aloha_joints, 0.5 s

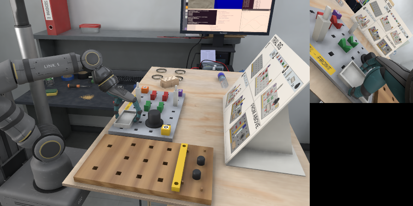R joints -48 -39 -11 127 -32 65 43, 319 94 28, -1 -4 -100, 100 1 -1, 52, tips 13 4 105, 18 69 105, 3 69 105. Torso joints 509. Base. Camera 576 -590 438, -21 87 -44, 97 23 -1
[-0.829, -0.677, -0.187, 2.214, -0.566, 1.128, 0.754, 0.64, 0.013, 0.004, 0.105, 0.018, 0.069, 0.105, 0.003, 0.069, 0.105, 0.509, 0.000, 0.000, 0.000]

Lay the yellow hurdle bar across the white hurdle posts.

[-0.837, -0.625, -0.239, 2.021, -0.539, 1.225, 0.635, 0.79, 0.013, 0.001, 0.105, 0.018, 0.076, 0.105, 0.003, 0.076, 0.105, 0.509, 0.000, 0.000, 0.000]
